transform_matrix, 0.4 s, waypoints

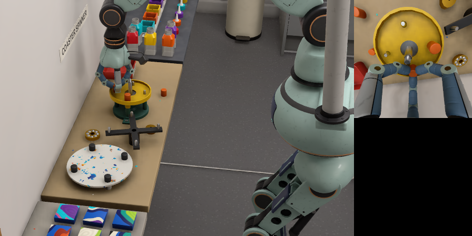R 546 125 877, 1 1 -100, 51 86 1, 13, tips 0 -14 132, 12 7 132, -13 7 132. Base. Camera -41 1542 1840, 22 -79 -57, -96 -28 2
matrix: -0.859 0.511 0.007 0.546 0.511 0.859 0.009 0.125 -0.002 0.011 -1.000 0.877; gripper: 0.013; thumb: 0.000 -0.014 0.132; index: 0.012 0.007 0.132; middle: -0.013 0.007 0.132
base: 0.000 0.000 0.000

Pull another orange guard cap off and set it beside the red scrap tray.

matrix: -0.862 0.507 0.009 0.547 0.507 0.862 0.012 0.125 -0.002 0.015 -1.000 0.909; gripper: 0.000; thumb: 0.000 0.004 0.117; index: -0.013 -0.007 0.107; middle: 0.012 -0.007 0.106
